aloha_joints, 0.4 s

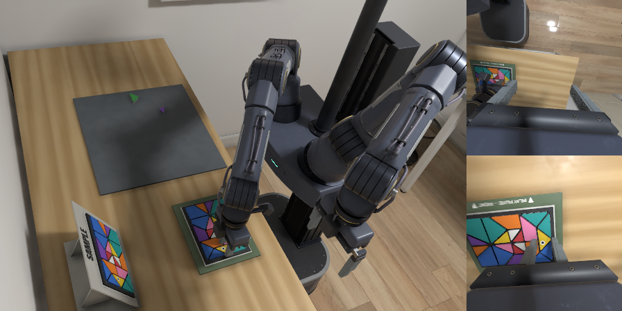R joints -51 85 -4 45 -9 66 56, 439 268 35, 0 0 -100, 3 100 0, 30. L joints 10 1 -22 95 -17 74 -28, 330 462 272, 0 0 -100, 0 100 0, 110. Torso joints 536. Base. Camera 824 749 1000, -40 -57 -71, -89 42 16
[0.167, 0.012, -0.385, 1.666, -0.305, 1.288, -0.491, 1.00, -0.886, 1.476, -0.075, 0.787, -0.163, 1.151, 0.985, 0.27, 0.536, 0.000, 0.000, 0.000]

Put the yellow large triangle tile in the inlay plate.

[0.165, 0.011, -0.383, 1.664, -0.306, 1.292, -0.490, 1.00, -0.844, 1.263, -0.067, 1.030, -0.194, 1.112, 0.954, 0.69, 0.535, 0.000, 0.000, 0.001]
